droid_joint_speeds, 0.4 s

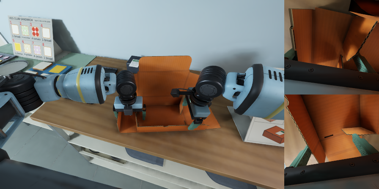R joints 112 32 -96 104 81 -80 -29, 504 -115 68, 14 3 -99, 97 21 14, 102. L joints 101 34 -90 102 80 -85 80, 477 133 14, -1 -2 -100, 20 -98 2, 110. Torso joints 438. Base. Camera 175 16 491, 69 14 -71, 20 -98 0

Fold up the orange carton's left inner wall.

[-0.03, -0.06, 0.01, -0.17, 0.15, -0.07, -0.13, 0.07, 0.00, 0.01, 0.00, 0.00, 0.00, 0.00, 0.00, 0.00, 0.000, 0.000, 0.000, 0.000]
